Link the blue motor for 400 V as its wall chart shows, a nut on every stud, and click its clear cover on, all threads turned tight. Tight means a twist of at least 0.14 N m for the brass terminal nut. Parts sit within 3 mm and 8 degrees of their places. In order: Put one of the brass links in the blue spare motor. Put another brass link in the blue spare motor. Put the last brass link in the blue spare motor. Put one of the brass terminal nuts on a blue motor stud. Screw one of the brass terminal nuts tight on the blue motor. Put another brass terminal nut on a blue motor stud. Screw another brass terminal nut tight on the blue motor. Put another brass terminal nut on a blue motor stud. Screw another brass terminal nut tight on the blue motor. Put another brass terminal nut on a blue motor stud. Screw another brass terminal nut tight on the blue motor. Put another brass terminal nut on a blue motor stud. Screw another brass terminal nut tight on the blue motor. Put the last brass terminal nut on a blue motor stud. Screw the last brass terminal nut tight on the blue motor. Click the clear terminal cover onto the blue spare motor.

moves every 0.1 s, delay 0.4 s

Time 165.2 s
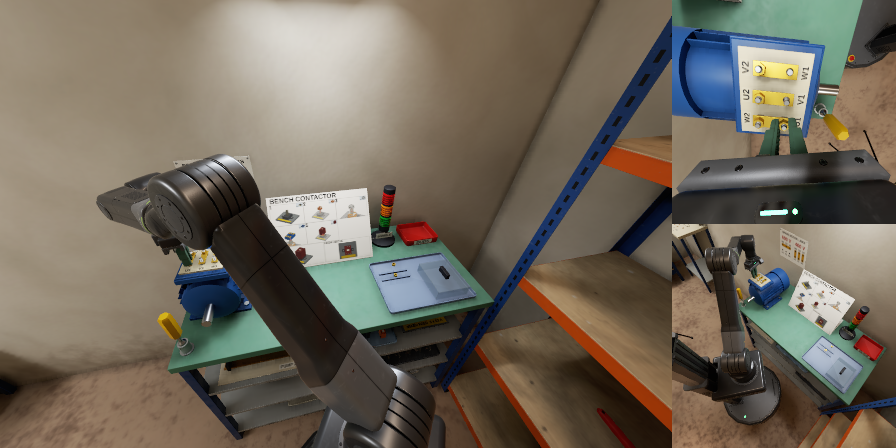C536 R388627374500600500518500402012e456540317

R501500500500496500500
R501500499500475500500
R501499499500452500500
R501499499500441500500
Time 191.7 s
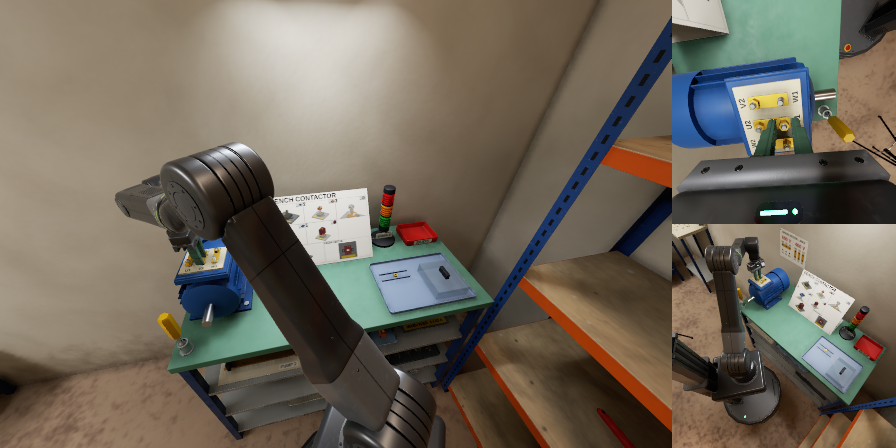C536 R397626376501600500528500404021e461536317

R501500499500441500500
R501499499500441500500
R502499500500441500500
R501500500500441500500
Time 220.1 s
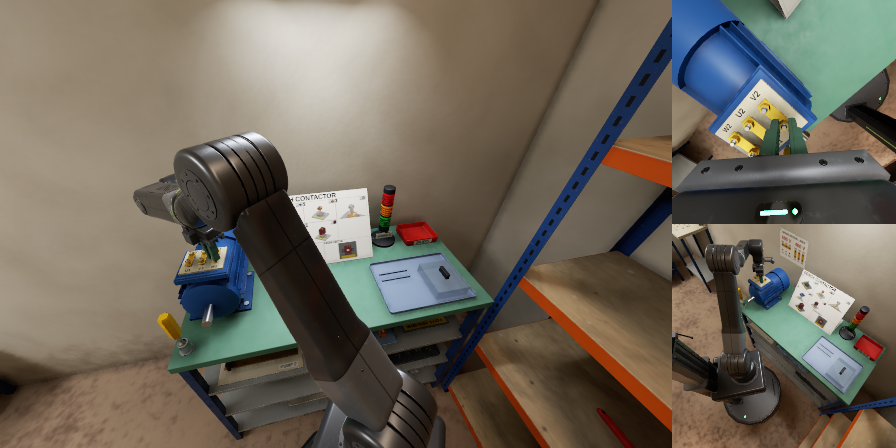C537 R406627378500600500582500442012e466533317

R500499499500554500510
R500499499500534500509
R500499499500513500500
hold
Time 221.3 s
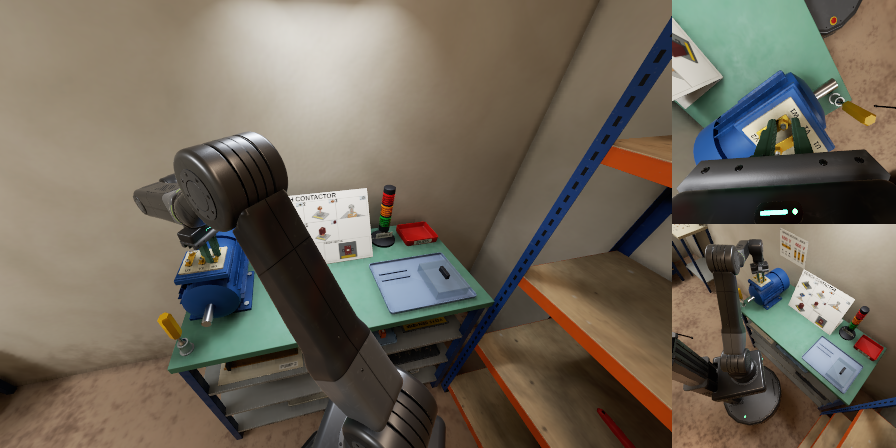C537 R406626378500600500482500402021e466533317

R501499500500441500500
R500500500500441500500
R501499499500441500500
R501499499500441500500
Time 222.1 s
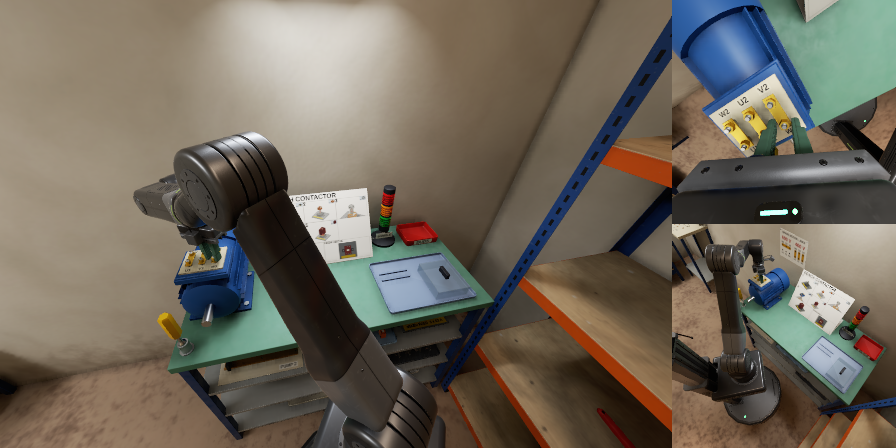C536 R406626378500600500600500498021e466533317

R501499499500442500500
R501499499500441500500
R501499499500441500500
R501499500500441500500
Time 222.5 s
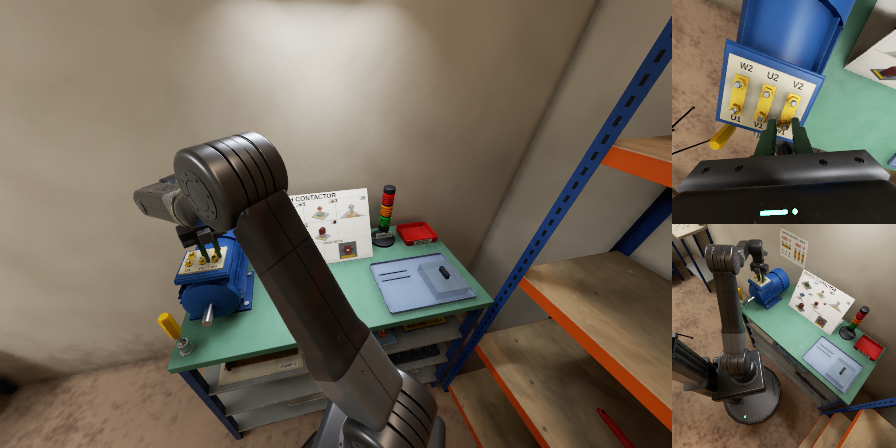C537 R406627378500600500573500568021e466533317

R501500500500441500500
R501500500500441500500
R501499499500441500500
R501499499500441500500
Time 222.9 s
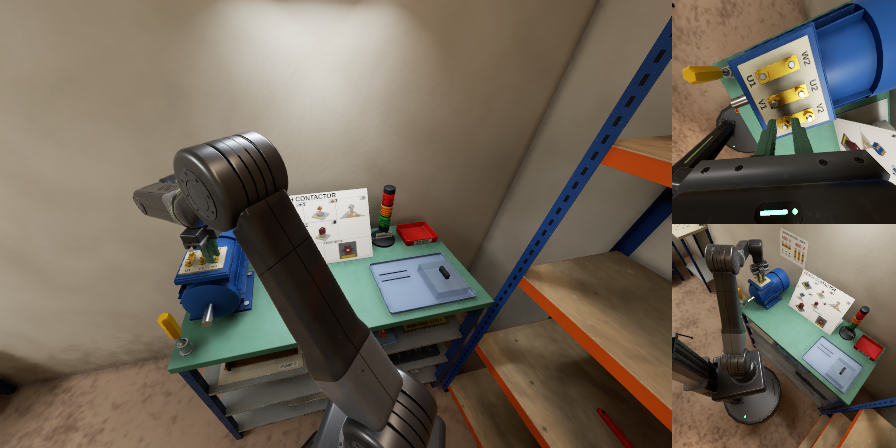C536 R406626378500600500485500599021e466533317

R501499500500441500500
R501500500500441500500
R501500500500445500485
R501499499500466501500
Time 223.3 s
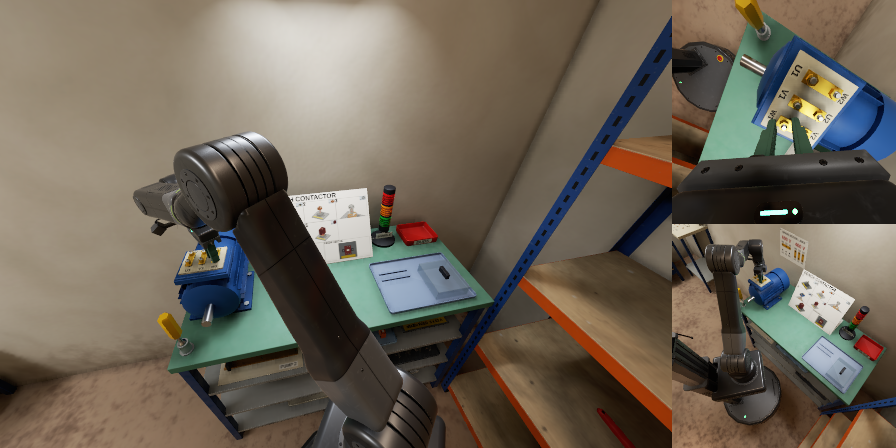C537 R406626378500600500414500552021e466533317

R501499499500487501500
R501499500500498500500
hold
hold
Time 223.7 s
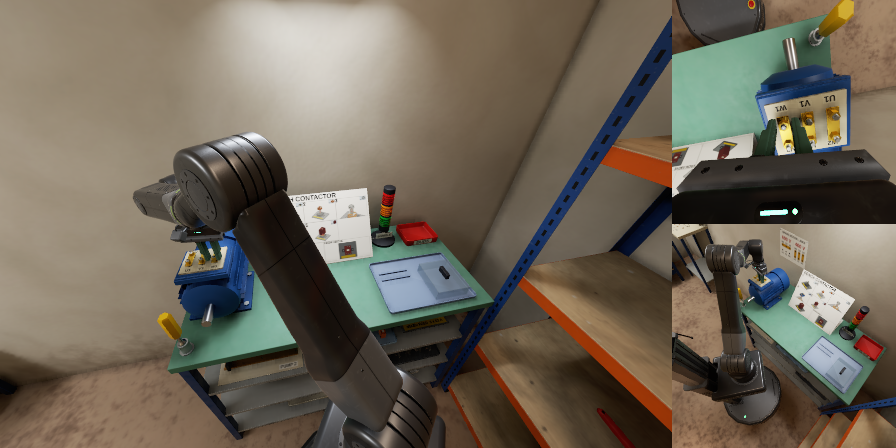C537 R406627378500600500402500482021e466533317

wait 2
R501499500500524500500
R501499500500549500500
R501499500500559500500
R501499500500559500500
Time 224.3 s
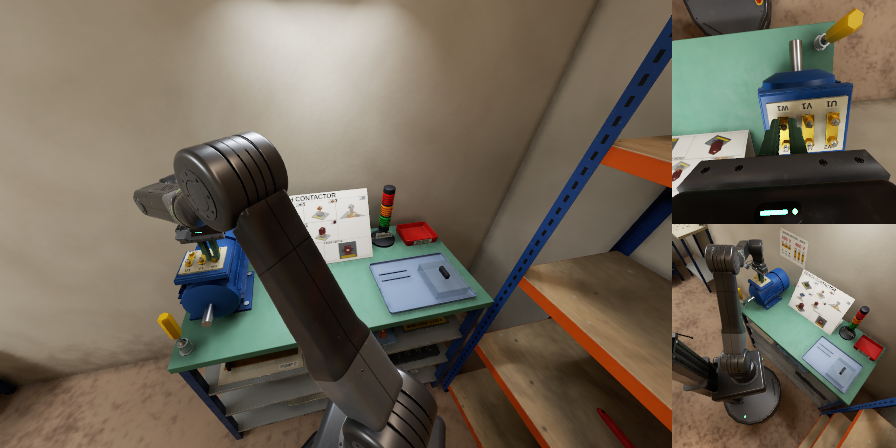C536 R406627378500600500402500480012e466533317

R501499500500559500500
R501499500500559500500
R501499499500558500500
R501499499500558500500
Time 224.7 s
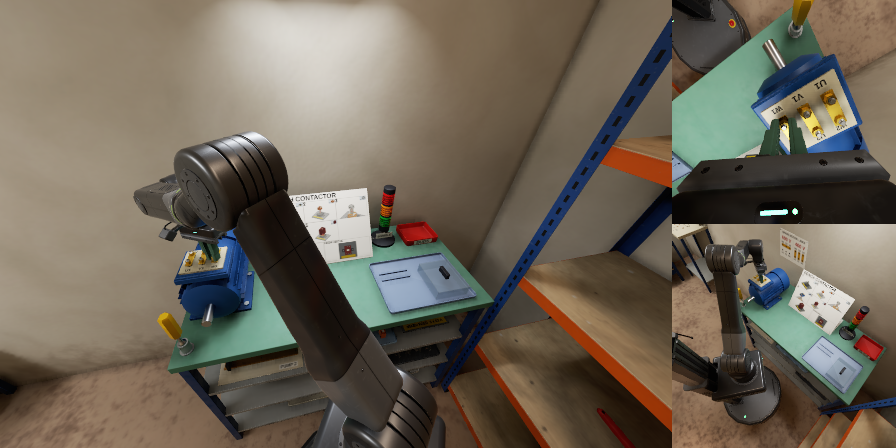C536 R406627378500600500411500545012e466533317

R501499499500559500500
R501499499500559500500
R501499499500559500500
R501499499500559500500
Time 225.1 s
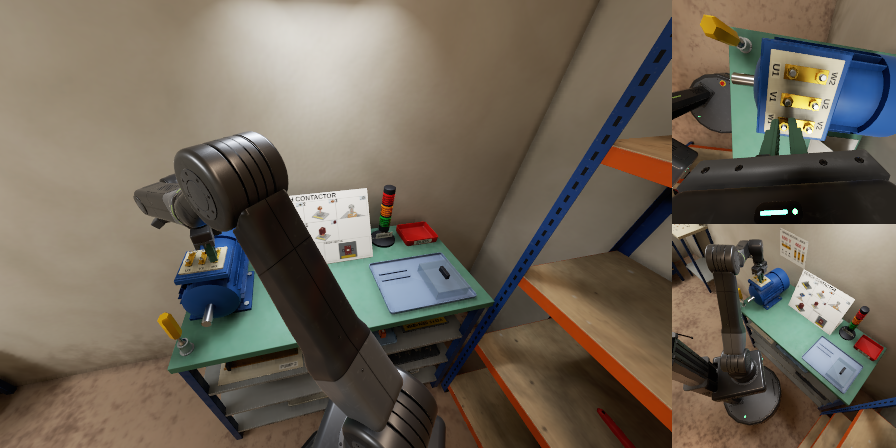C537 R406627378500600500477500597012e466533317

R501499499500559500500
R501499499500559500500
R501499499500559500500
R501499498500559500500
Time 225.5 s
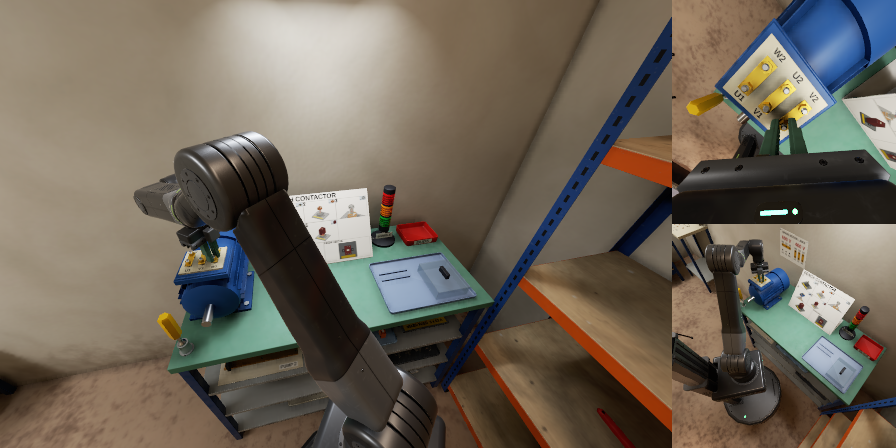C537 R406627378500600500560500580012e466533317

R501499498500559500500
R501499498500559500500
R501499498500559500500
R500499498500559500500
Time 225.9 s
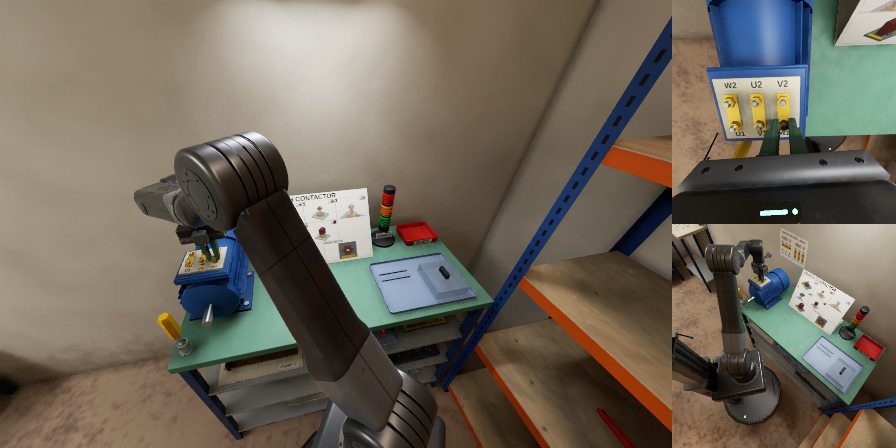C537 R406627378500600500600500505012e466533316

R500499499500558500500
R500499499500558500500
R500499499500559500500
R500499499500555500510
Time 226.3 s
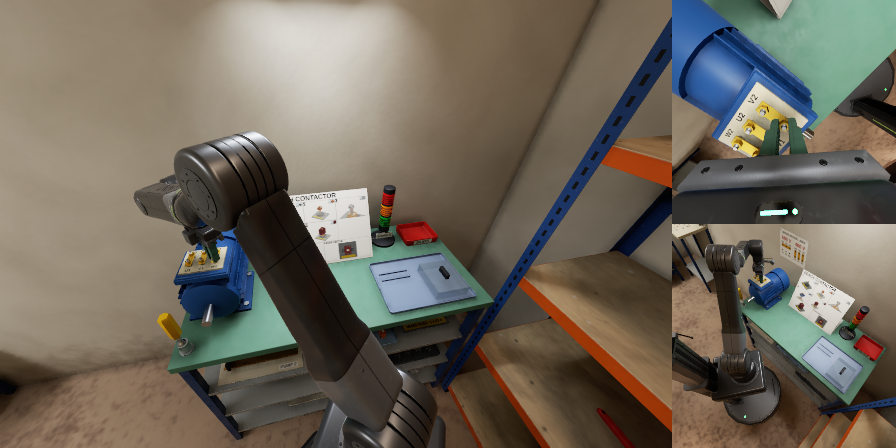C537 R406627378500600500576500435012e466533316

R500499499500535500509
R500499499500513501500
hold
hold
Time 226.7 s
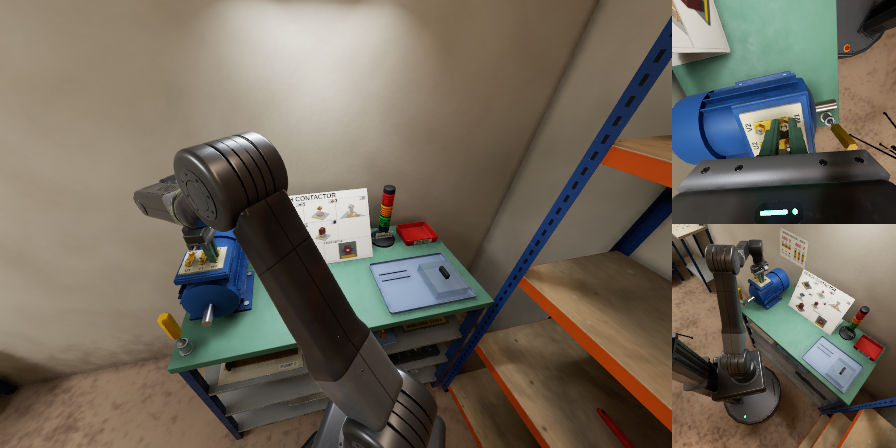C537 R406627378501600500489500401012e466533317

hold
R501499500500496500500
R501499500500477500500
R501500500500456500500
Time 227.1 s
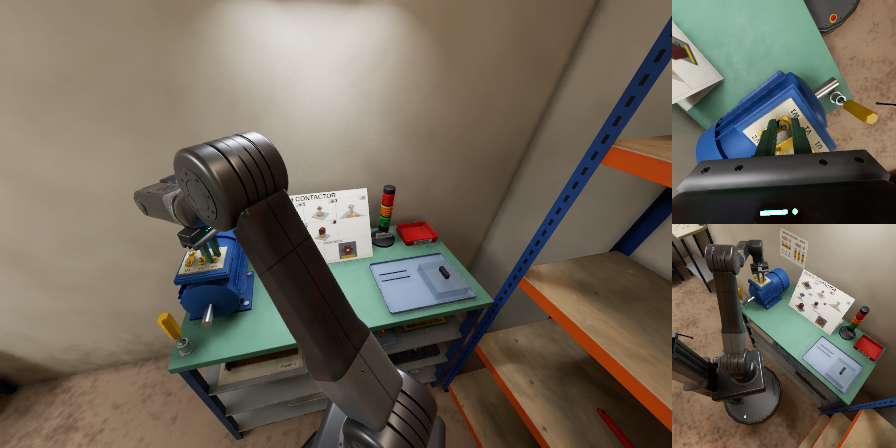C537 R406627378500600500468500405021e466533317

R501500499500445500500
R501499499500444500500
R501499500500444500500
R501499500500443500500
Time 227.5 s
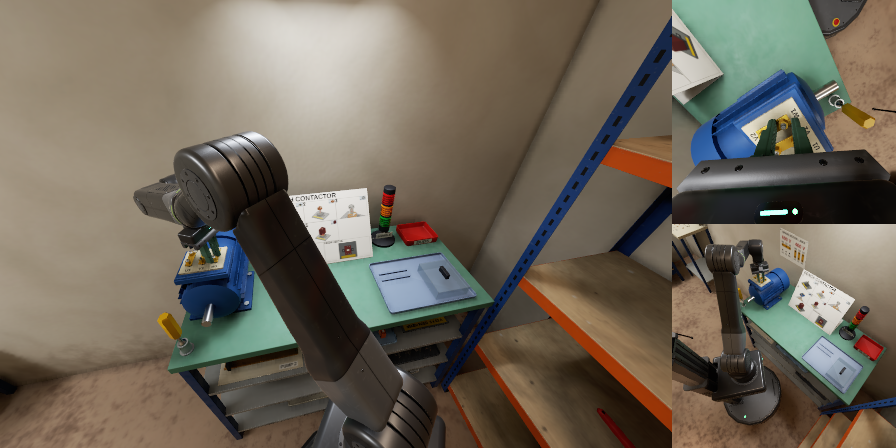C537 R406627378500600500491500400021e466533317

R501500500500443500500
R501499499500444500500
R501499499500444500500
R501499499500443500500
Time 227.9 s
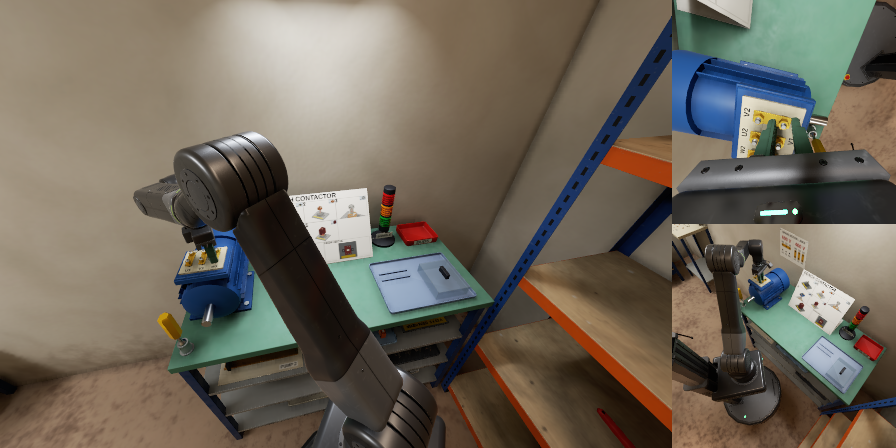C536 R406627378500600500559500419021e466533317

R501500500500443500500
R501500500500444500500
R501499500500444500500
R501499499500443500500
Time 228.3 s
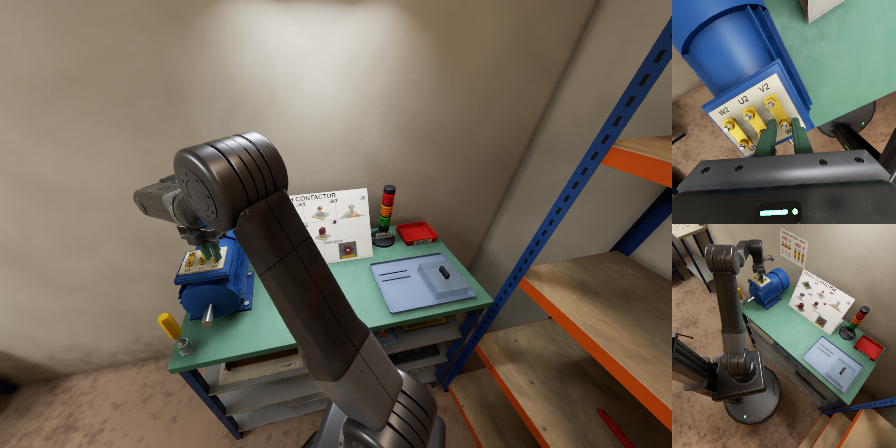C537 R406627378500600500600500490021e466533317

R501499499500443500500
R501500500500444500500
R501500500500444500500
R501499500500443500500
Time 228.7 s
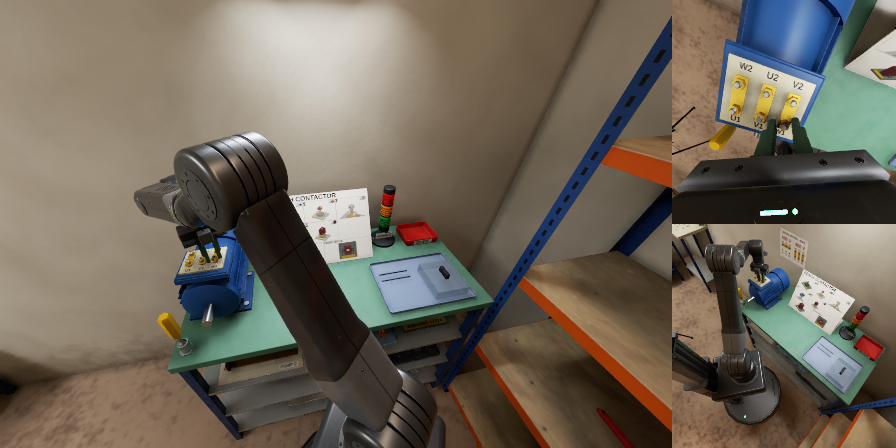C537 R406627378500600500566500575021e466533317

R501499499500443500500
R501499499500447500485
R501500499500467500500
R501499500500488500500
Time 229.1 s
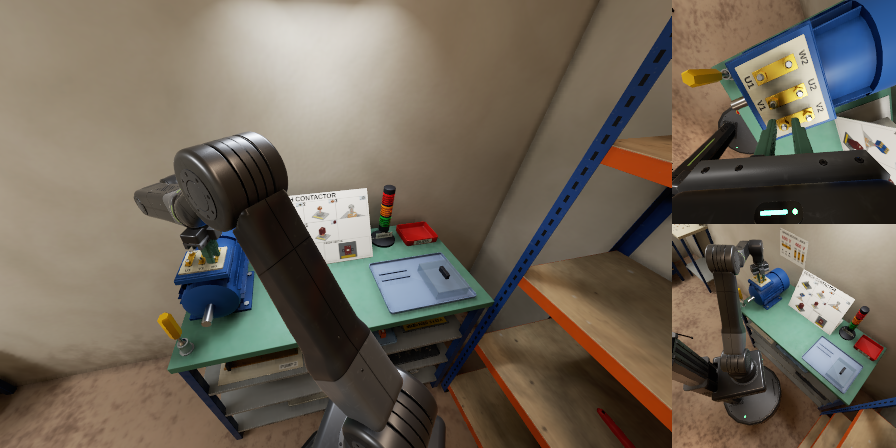C537 R406627378500600500489500599021e466533317

hold
hold
hold
R501499500500504500500
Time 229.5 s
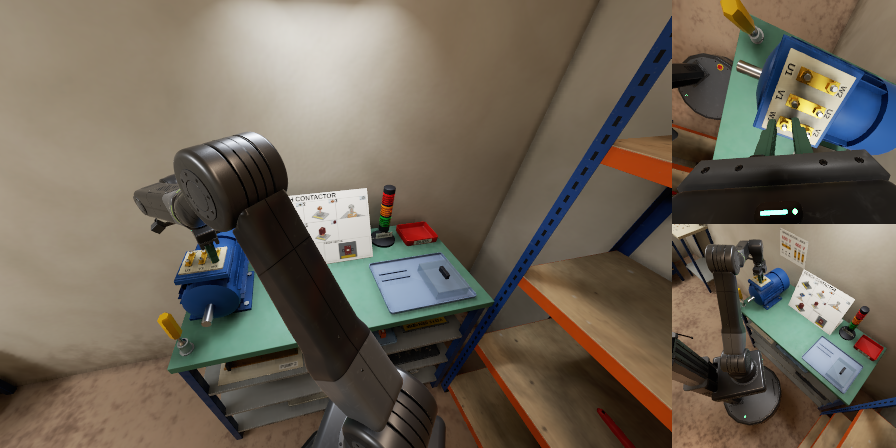C537 R406627378500600500435500576021e466533317

R501499500500524500500
R501499500500546500500
R501499499501556500500
R501499499501558500500
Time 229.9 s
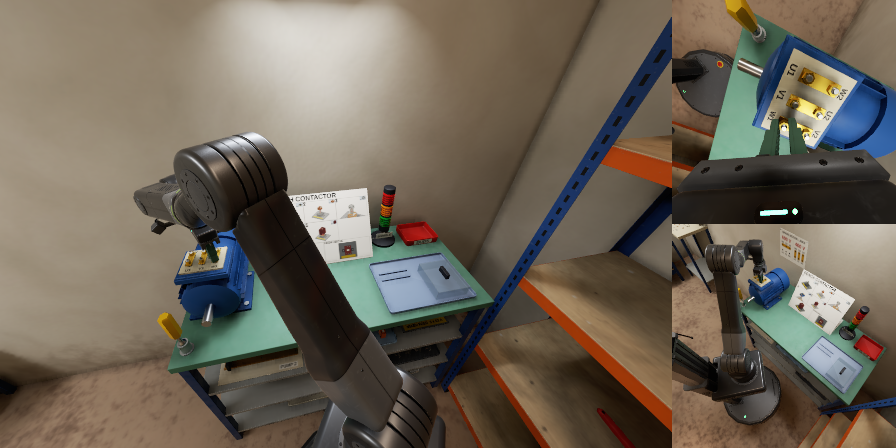C537 R406627378500600500435501576012e466533317

R501499499500558500500
R501499499500559500500
R501499499500559500500
R501499499500558500500
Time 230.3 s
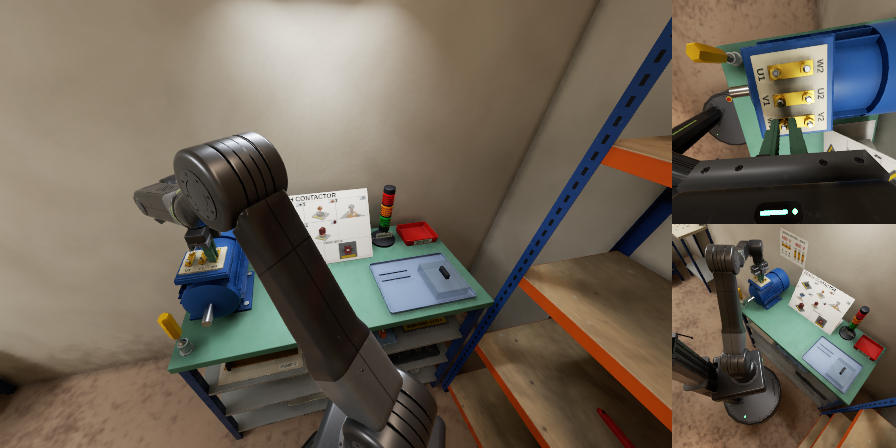C537 R406627378500600500505500600012e466533316

R501499499500558500500
R501499499500559500500
R501499498500559500500
R501499498500558500500
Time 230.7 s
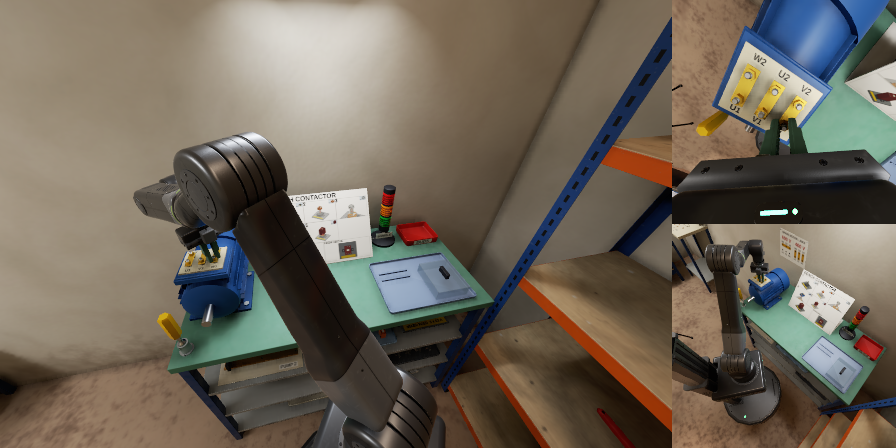C537 R406627378500600500572500569012e466533317

R501499498500558500500
R501499498500558500500
R500499498500558500500
R500499499500557500500
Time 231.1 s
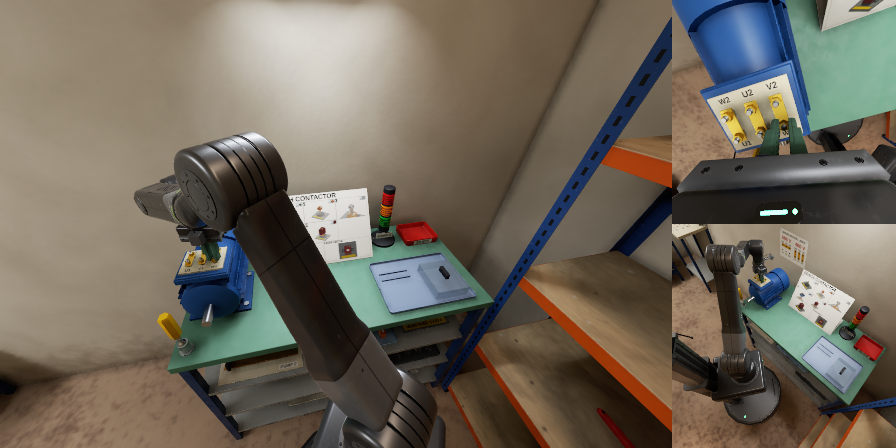C537 R406627378500600500598500479012e466533317

R500499499500547500500
R500499499500535500500
R501499499501520500500
hold
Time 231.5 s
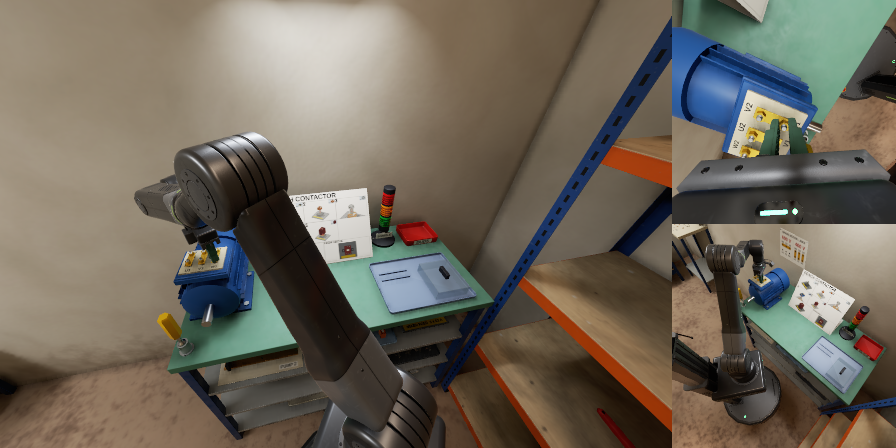C537 R406627378500600500558500418012e466533317

hold
hold
R501499499499501500510
R501499499499501500508
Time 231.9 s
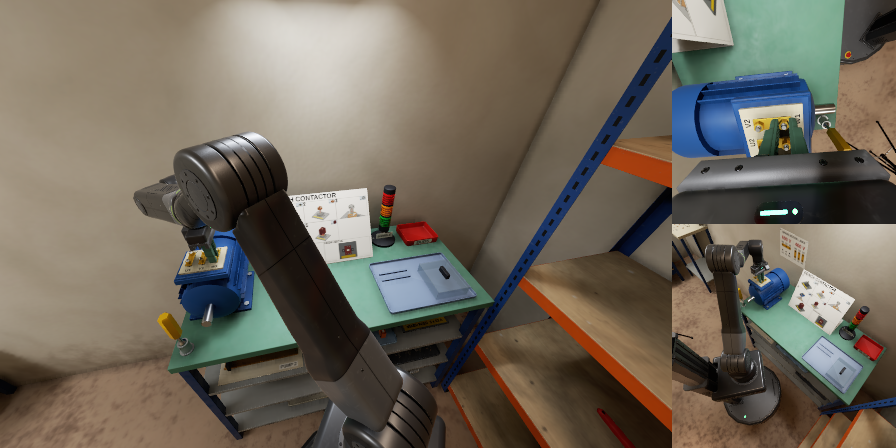C537 R406627378500600500519500402013e466533316

hold
R501499499500500500500
hold
hold
R501499500
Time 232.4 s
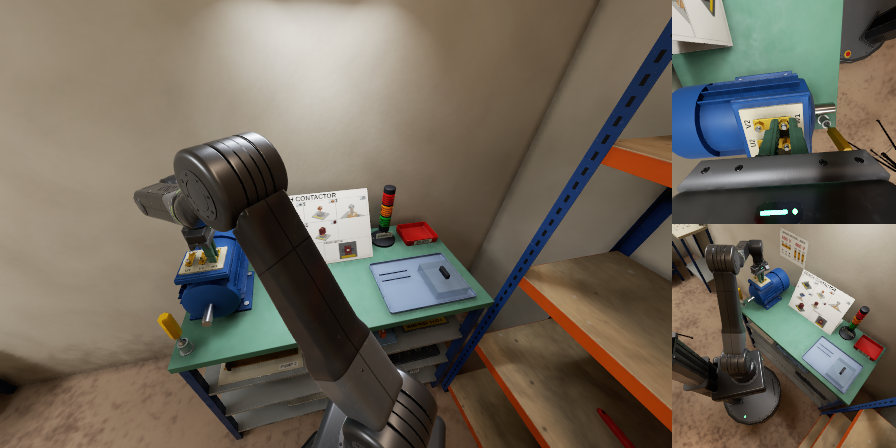C537 R406627378500600500519500402013e466533317

hold
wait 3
R502500500
hold
hold
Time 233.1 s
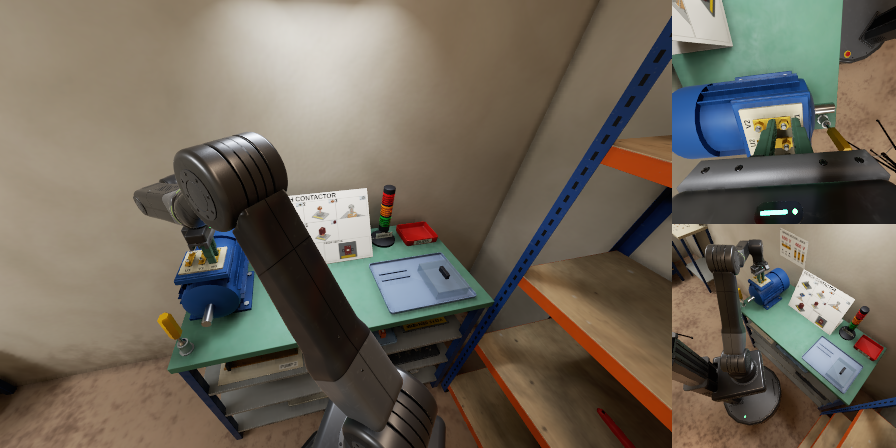C537 R406627378500600500519500402021e466533317

hold
R504489499500499500500
R510480500500498500511
R528482503500495501500
R547490506500491500500
R559496508500488500500
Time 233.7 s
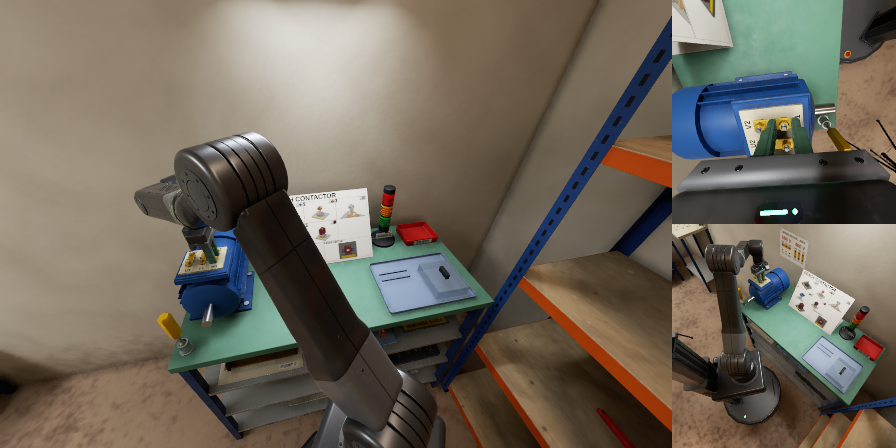C537 R406627378500600500519500402021e467532316

R561500508500487500500
R562504508500487500500
R562505508500486500500
R562505508500486499500
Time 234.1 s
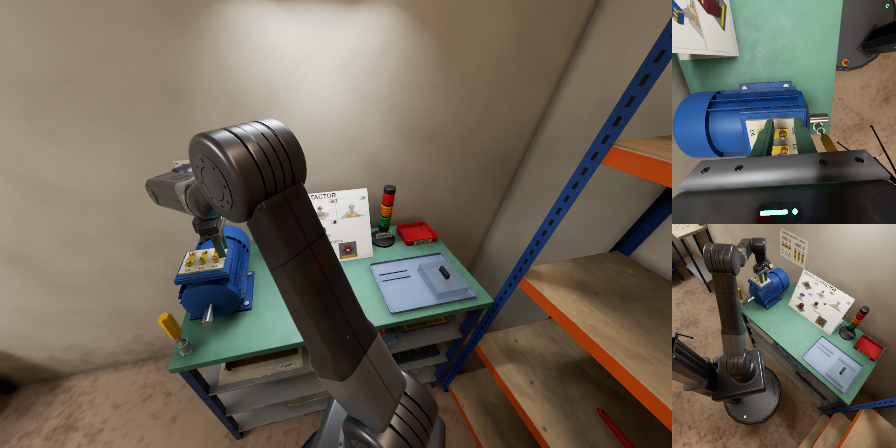C536 R420620380500600500529500404032e478526314

R562506508500486499500
R562507508500485499500
R562508508501485500500
R562508508501485500500
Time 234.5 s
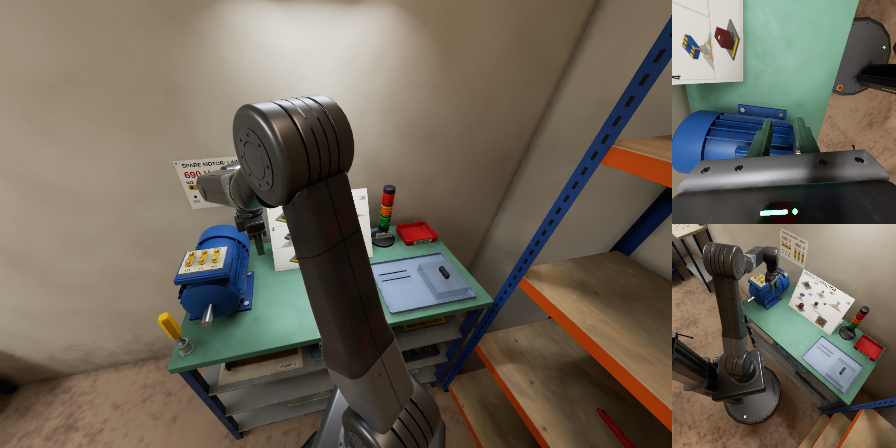C537 R443622383499600500545500411032e488522313

R562509507500485499500
R562509508500485499500
R561509508500485499500
R561510508500485500500
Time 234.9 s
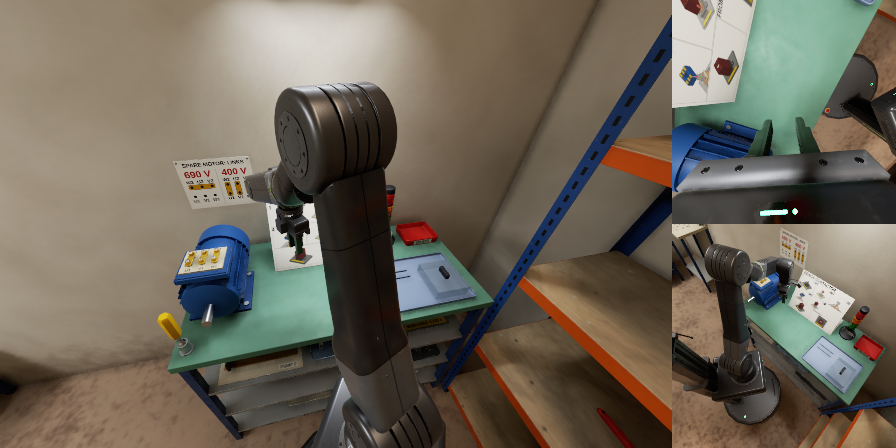C537 R473626387499600500565501424032e500518313

R561511507500485500500
R562511508500486499500
R561512508500486499500
R561513508501485499500
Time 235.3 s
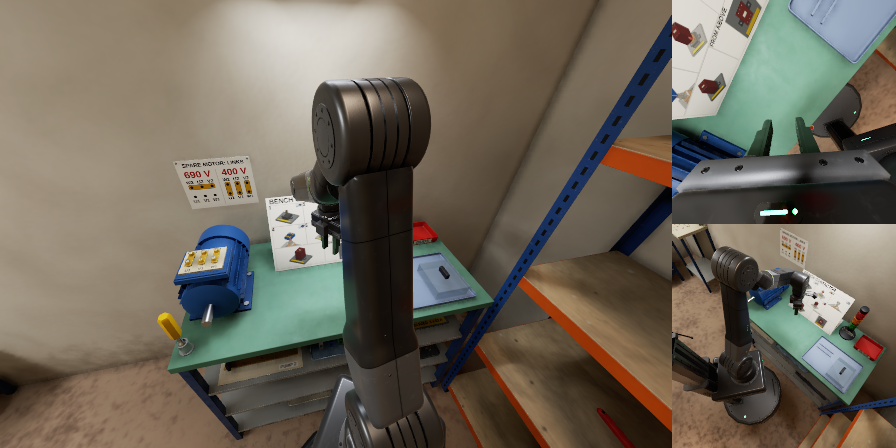C537 R496629391500600500579500439032e506518315

R561513508501485499500
R561513508500486499500
R560514508500486499500
R560515508500486499500
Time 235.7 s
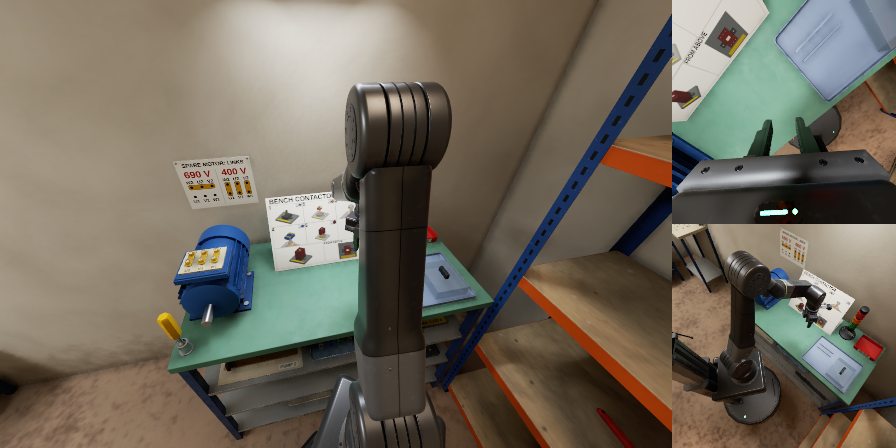C537 R525635394499600500591501459032e517520323

R560516508500486500500
R559517508500486500500
R559518508501486499500
R558520507501487499500
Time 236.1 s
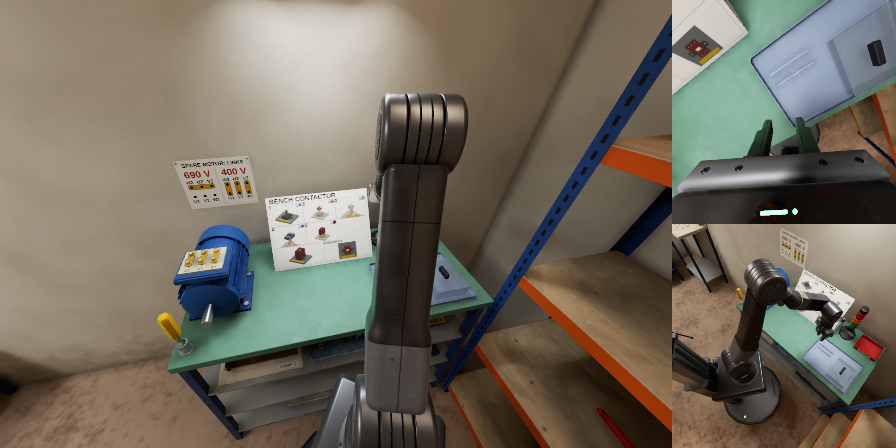C537 R551641398500600500598500480032e527525332

R556522507500487499500
R551525507500488499500
R544527506500490499500
R530524503501492500500
